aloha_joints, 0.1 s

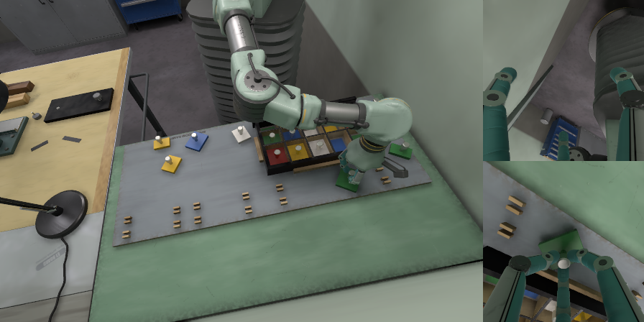R joints 67 65 -76 81 -129 97 -45, 487 -491 56, 0 0 -100, -85 -52 0, 15, tips 0 -15 146, 13 7 147, -14 8 146. L joints 158 12 -131 131 -60 85 -41, 264 158 353, -12 39 -91, 4 -92 -39, 142, tips 0 82 147, 71 -41 147, -71 -41 147. Torso joints 384. Base. Camera 347 -878 679, -26 45 -85, 93 34 -11
[2.765, 0.216, -2.283, 2.291, -1.044, 1.488, -0.709, 1.00, 0.000, 0.082, 0.147, 0.071, -0.041, 0.147, -0.071, -0.041, 0.147, 1.165, 1.126, -1.330, 1.411, -2.244, 1.696, -0.789, 0.11, 0.000, -0.015, 0.146, 0.013, 0.007, 0.147, -0.014, 0.008, 0.146, 0.384, 0.000, 0.000, 0.000]

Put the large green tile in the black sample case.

[2.766, 0.216, -2.283, 2.292, -1.044, 1.488, -0.708, 1.00, 0.000, 0.082, 0.147, 0.071, -0.041, 0.147, -0.071, -0.041, 0.147, 1.211, 1.143, -1.336, 1.440, -2.253, 1.750, -0.800, 0.00, 0.000, -0.003, 0.140, -0.004, -0.002, 0.136, 0.002, -0.001, 0.137, 0.384, 0.000, 0.000, 0.000]
